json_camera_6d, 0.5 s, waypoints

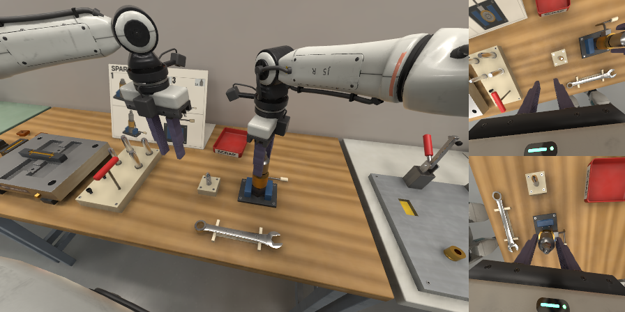R 76 24 517, 0 73 68, 46 -60 65, 49. L -159 -13 475, 0 74 67, 94 22 -25, 36. Camera 499, 0 -74 -68
{"right": {"position": [0.076, 0.024, 0.517], "rotation": [-0.887, -0.312, 0.340, 0.461, -0.604, 0.650], "gripper": 0.049}, "left": {"position": [-0.159, -0.013, 0.475], "rotation": [0.331, -0.637, 0.696, 0.944, 0.221, -0.246], "gripper": 0.036}}

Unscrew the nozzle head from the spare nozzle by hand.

{"right": {"position": [0.077, 0.025, 0.517], "rotation": [-0.763, -0.437, 0.476, 0.647, -0.519, 0.559], "gripper": 0.001}, "left": {"position": [-0.158, -0.012, 0.474], "rotation": [0.331, -0.637, 0.696, 0.944, 0.221, -0.247], "gripper": 0.036}}
